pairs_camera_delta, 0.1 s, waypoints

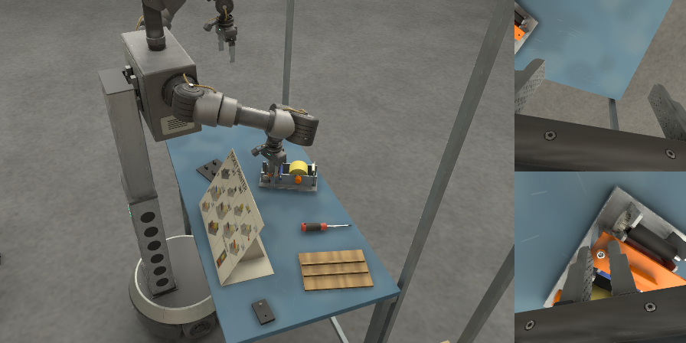R 66 3 1838, 0 77 64, -62 -50 60, 18. L -127 -490 1810, 0 77 64, -43 -58 69, 110. Base. Camera 2124, 0 -76 -64

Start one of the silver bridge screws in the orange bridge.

R: position x=+0 y=+0 z=+0 rotation rx=-0.1 ry=-0.4 rz=-0.6 | L: position x=+0 y=+0 z=+0 | base forward=+0 left=+0 turn_left=+0.0
